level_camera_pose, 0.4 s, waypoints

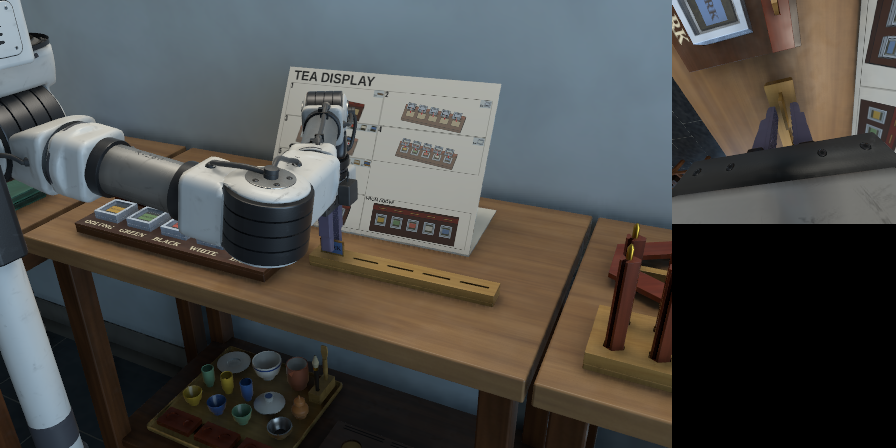R -30 530 965, 0 100 0, 45 1 89, 19. Base. Camera 1377, -2 46 89, 100 4 0
R493632491500600500545501589019 B500500500

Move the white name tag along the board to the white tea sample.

R490620494
